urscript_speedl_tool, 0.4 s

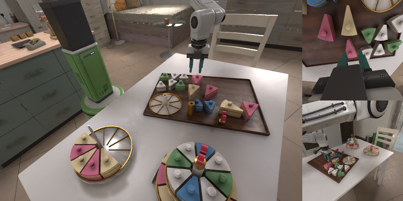R 191 376 640, 0 100 0, -96 0 27, 34. Base. Camera 484, -7 66 75, 99 10 0

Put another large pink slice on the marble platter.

speedl(in_tool([-0.037, -0.030, 0.024, -0.01, 0.01, 0.12]), a=5)
rq_move(162)
set_base([0.000, 0.000, 0.000])
